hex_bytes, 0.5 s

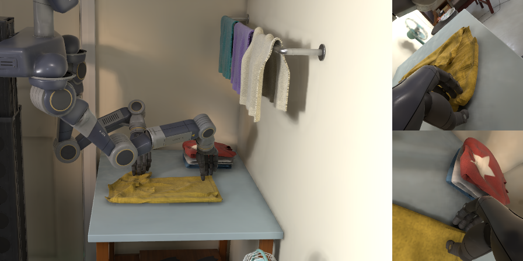R 60 723 1845, 9 99 -7, 7 7 100, 31, tips 15 24 125, 21 69 125, 4 70 125, -12 70 121, -27 71 109. L -193 723 1861, 2 99 -10, -18 10 98, 30, tips 15 -24 124, 21 -69 126, 4 -69 125, -13 -70 122, -27 -72 109. Base. Camera 740, 1 29 96, 100 -5 0

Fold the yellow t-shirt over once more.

8097E98018F48107D8CE48018507FF7FF79F7FF8027AF8018007B38018087B67F77FA7E58068CD801804CEF7FC7AB80480785F80980184E80080084980080784C7F8800800800
